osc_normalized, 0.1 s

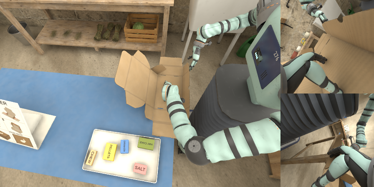R 271 -254 827, 39 5 -92, 0 100 5, 81, tips 12 -11 103, 18 89 104, 2 89 105. L 407 -35 812, 17 -2 -99, 1 100 -2, 81, tips 13 11 103, 18 -90 104, 3 -90 105. Base. Camera 440 425 1616, 13 -47 -87, -99 -14 -7

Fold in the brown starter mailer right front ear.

[-0.001, -0.009, -0.004, -0.004, -0.009, 0.000, -1.00, 0.000, 0.000, 0.000, 0.000, 0.000, 0.000, 0.000, 0.000, 0.000, 0.000, 0.000, 0.000, 0.000, 0.000, 0.000, -1.00, 0.000, 0.000, 0.000, 0.000, 0.000, 0.000, 0.000, 0.000, 0.000, 0.000, 0.000, 0.000]
